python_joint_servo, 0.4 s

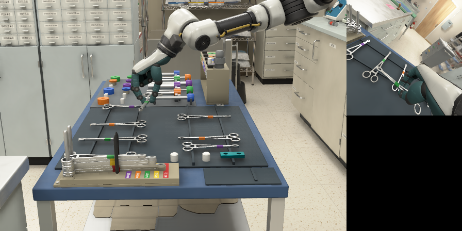R joints -11 68 91 46 -49 38, 416 -606 98, -1 1 -100, 89 -46 -1, 7, tips 15 35 124, 24 57 125, 6 57 126, -10 43 56, -22 42 51. Torso joints 425. Base. Camera 832 496 426, -39 -87 -31, -91 41 -1
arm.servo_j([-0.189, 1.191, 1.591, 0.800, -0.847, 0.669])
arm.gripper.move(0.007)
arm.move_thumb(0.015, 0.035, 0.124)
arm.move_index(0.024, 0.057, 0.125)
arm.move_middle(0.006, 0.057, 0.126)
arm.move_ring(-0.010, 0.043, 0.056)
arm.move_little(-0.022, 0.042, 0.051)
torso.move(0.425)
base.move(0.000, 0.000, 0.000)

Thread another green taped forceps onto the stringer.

arm.servo_j([0.020, 1.173, 1.442, 1.276, -0.903, -0.175])
arm.gripper.move(0.000)
arm.move_thumb(0.016, 0.051, 0.119)
arm.move_index(0.023, 0.051, 0.123)
arm.move_middle(0.006, 0.048, 0.121)
arm.move_ring(-0.010, 0.042, 0.056)
arm.move_little(-0.021, 0.041, 0.051)
